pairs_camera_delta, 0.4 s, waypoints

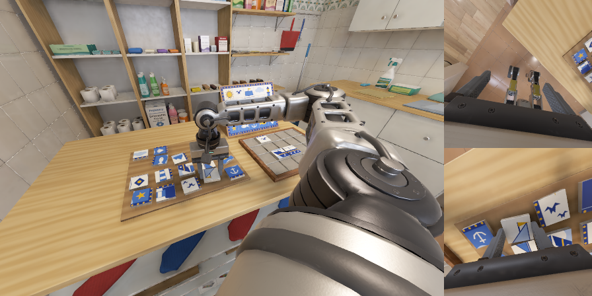R -38 85 505, 0 81 58, -97 14 -19, 54. L -354 115 91, 0 81 58, 62 -46 64, 110. Base. Head -52 36. Camera 392, 0 -81 -58

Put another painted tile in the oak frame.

R: position x=+20 y=-36 z=-1 rotation rx=+0.0 ry=+12.3 rz=+9.2 grip=-9 | L: position x=+0 y=+0 z=+0 | base forward=+0 left=+0 turn_left=+0.0 | head pan=+0.3 tilt=+0.0
